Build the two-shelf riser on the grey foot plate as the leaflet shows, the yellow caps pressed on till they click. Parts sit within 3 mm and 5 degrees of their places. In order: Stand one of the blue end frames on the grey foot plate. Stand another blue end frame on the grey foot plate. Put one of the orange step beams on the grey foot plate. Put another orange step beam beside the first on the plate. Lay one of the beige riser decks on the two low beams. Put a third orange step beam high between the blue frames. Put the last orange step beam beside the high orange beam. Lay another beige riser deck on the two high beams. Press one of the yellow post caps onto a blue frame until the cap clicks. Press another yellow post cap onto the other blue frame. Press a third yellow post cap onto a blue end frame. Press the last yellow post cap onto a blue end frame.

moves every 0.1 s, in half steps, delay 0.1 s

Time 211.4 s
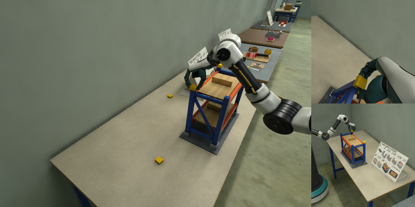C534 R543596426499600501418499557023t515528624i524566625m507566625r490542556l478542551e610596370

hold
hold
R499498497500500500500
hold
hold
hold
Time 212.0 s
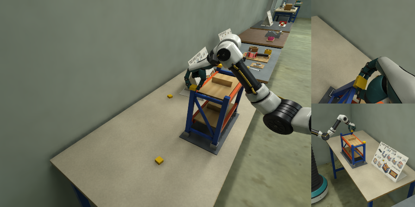C534 R543595426499600501418499557023t515528624i523566625m506566625r490542556l478542551e610596371

R500496496
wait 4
Rt502515496i499493498m500493498
Rt500501500i500499500m500499500
Rt500498500i500502500m500502500
Rt500497500i500504500m500504500
Rt500497500i500504500m500504500
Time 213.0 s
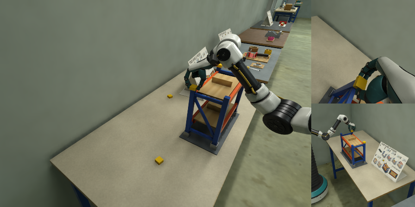C534 R543595426499600501418499557028t514525624i523568625m506568625r490542556l478542551e610596370

hold
Rt501497500i500501500r500499502l500499501
Rt501498500m500501500r500499504
R500484496t501494500i500505500m500506500l501498505
R497460492r500499506l501499504
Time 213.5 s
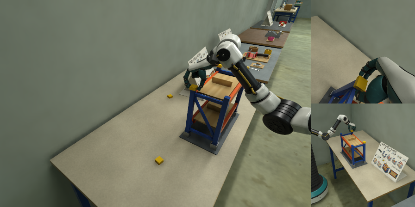C534 R543595426499600501418499557035t515521624i523571625m506572625r490541559l478541552e610595370

R481458474498502499500i500504500
R453488440498506499500i500502500r500499505l500500502
R428532418497508501500r500500502
R425566419497510501500r500500502l500500502
R431588430498512499500
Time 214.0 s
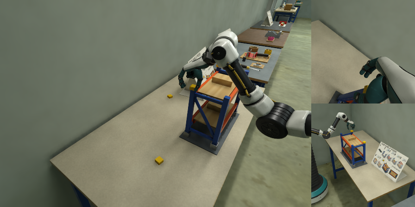C534 R532595414499600499420500560045t515517624i524577625m506577625r490540565l478540557e597600360

R441602442500512496500l500500502
R448606447500510496500
R449608445499508497500
R448606440500508500500
R450604437502510501500
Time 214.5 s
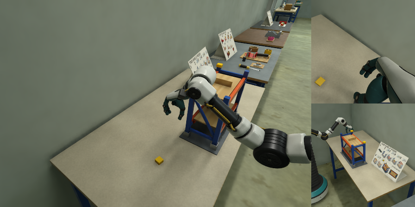C534 R517623399501600497426503567045t515517624i524577625m506577625r490540566l478540559e591611341

R451604435502512501500
R454604439504512502500
R463596447504508502500
R479582464502504501500
R491556482502502501500
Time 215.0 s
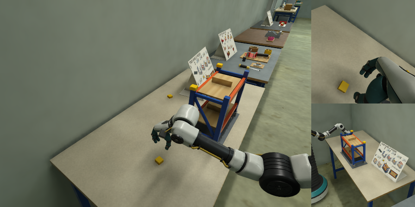C534 R506648385501600499432501573045t515517624i524577625m506577625r490540566l478540559e589617328

R497528492
hold
hold
hold
R502522496t500503500i500499500m500498499
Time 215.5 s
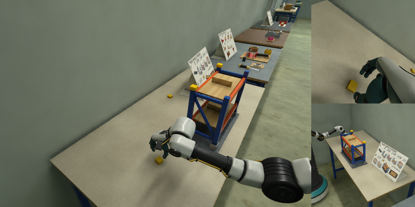C534 R504655383501600500433501574045t515517624i524577625m506577625r490540566l478540559e589618325

R502548496t500509499i500496500m500495499r500500498l501500499
R504558497t500504500i500498500m500498500r500500499l501500500
R501546498t501509499i500495500m500495500r500500498l501500498
R503532499t500501500i500499500m500499500r500500501l500500501
R502514496t500509498i500495499m500495499r500500499l500500499
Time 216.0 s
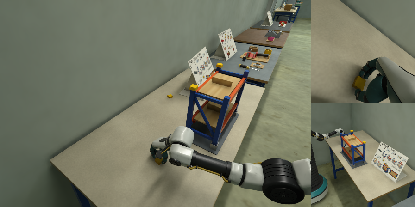C534 R504668383501600499433501574031t516526624i524572625m506571625r490540565l479540558e590619325

R502502496t499495501i500501500m501501500r500500501l500500501
Rr500500501
Rt500493501m500503501
Rt500504500i500496500m500496500
Ri500496500m500496500
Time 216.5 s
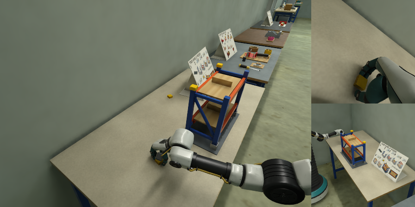C534 R504669383501600500433501574035t515522624i524572625m506572625r490540566l479540559e590619325

Ri500496500m500495500
Rt500504500i500496500m500496500
Rt500499500m500495500
Rt500501500i500501500m500499500
Rt501511497i499497499m500496498r500500499l500500499
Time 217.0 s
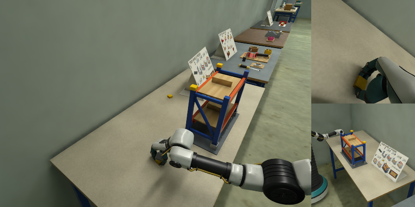C534 R504669383501600500433501574027t515525625i524567625m507566625r490540566l479540559e590619325

Rt502523494i499492498m499493497r500500497l500500497
Rt503527490i499488496m499489495
R501496498t502525491i499487496m499488495r500500497l501501497
R501492498t502525491i498486496m500486495r500500497
R501482498r500500497l501501498
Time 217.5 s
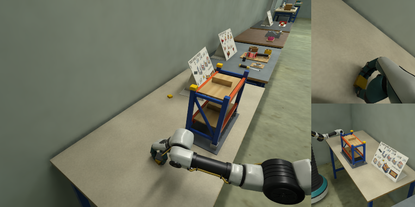C534 R504668383501600499433501574023t515529624i524567625m506567625r490540562l479540555e590619325

R501468498r500500497l500500498
R501454498
R501444498m499487495r500501497l500500498
R501446498
R501454498
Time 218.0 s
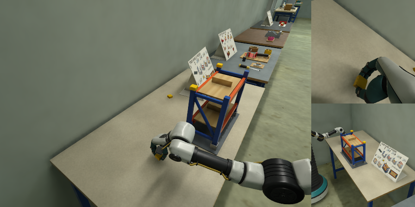C534 R504658383500600500433500574023t515528624i523567625m507566625r490541558l479541552e589618325

R502472496r499501499l500501499
hold
hold
Rr500501499l500500499
R501496498
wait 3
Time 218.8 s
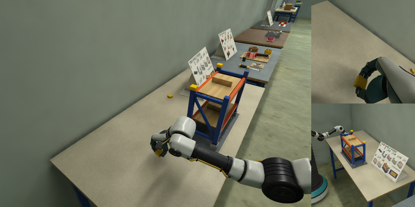C534 R504655383501600500433501574023t515528624i523567625m507566625r490542556l478542551e589618325

R503496499
hold
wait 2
R508480521501506498500
R513460548503512495500
R516438574503518495500
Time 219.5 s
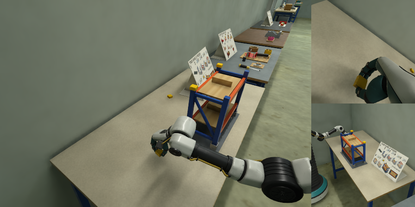C534 R505653387501600500435501576023t515528624i523567625m507566625r490542556l478542551e588616328

R516426587503520495500
R517418596506522496500
R516416598508524497500
R520416598509524500500
R523416597508524502500
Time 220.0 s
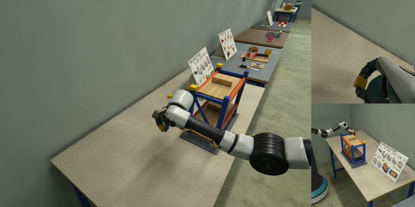C534 R509634411506600503451500587023t515528624i523567625m507566625r490542556l478542551e582599342

R531418594507522503500
R538416593509522504500
R548418591509524504500
R555420585508524506500
R568424581506524505500
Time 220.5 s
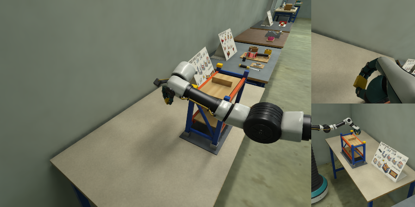C534 R518614437504600509470493595023t515528624i523567625m507566625r490542556l478542551e581581354

R579426577507524503500
R587432569505524503500
R595438562504524502500
R604444556504526500500
R609450549505526498500t501525491i499487496r500501500
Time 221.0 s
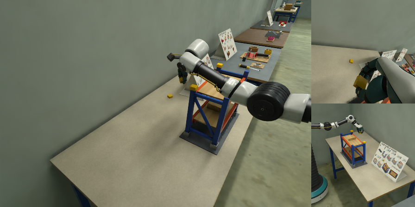C534 R540597457503599512492488599023t515528624i523567625m507566625r490542556l478542551e588573365

R615456543504526497500
R618462536502528496500
R621470528501528494500
R626474524500530491500
R627478517500530491500
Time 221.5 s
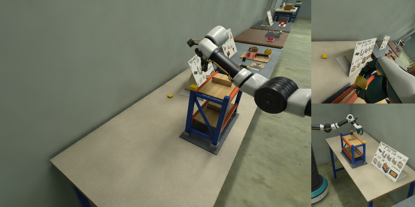C534 R570588468509599513516486598023t514528624i524567625m507567625r490543556l478542551e600574373

R628482514501532489500
R628484509499532488500
R625488506499532488500
R627494502499534488500
R618502498501532489500
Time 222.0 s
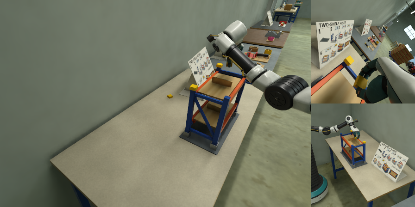C534 R600585472520598509539484591023t514528624i524567625m507567625r490543556l478542551e611576378

R596514494500526491500
R563522492501518494500
R532516493
hold
hold
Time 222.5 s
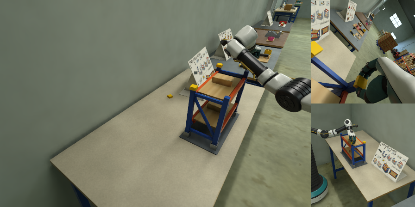C534 R622589472528596504555481581023t514528624i524567625m507567625r490543556l478542551e623580381

hold
Rt503525491i499488497m499486494
hold
hold
R503498493
